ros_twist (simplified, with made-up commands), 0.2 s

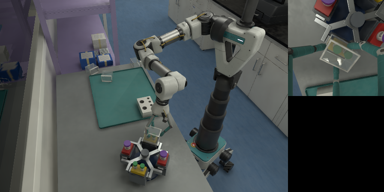R 574 -25 171, 13 -3 -99, 49 -87 10, 56, tips 0 -32 198, 30 19 199, -31 18 199. Base. Camera 1093 471 1054, -50 -56 -66, -75 66 1

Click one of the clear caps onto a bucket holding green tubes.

twist: {linear: {x: 0.018, y: -0.002, z: -0.003}, angular: {x: 0.00, y: 0.00, z: 0.00}}
gripper: {position: 0.041}
thumb: {thumb_x: 0.000, thumb_y: 0.000, thumb_z: 0.000}
index: {index_x: 0.000, index_y: 0.000, index_z: 0.000}
middle: {middle_x: 0.000, middle_y: 0.000, middle_z: 0.000}
cmd_vel: {linear: {x: 0.000, y: 0.000}, angular: {z: 0.00}}
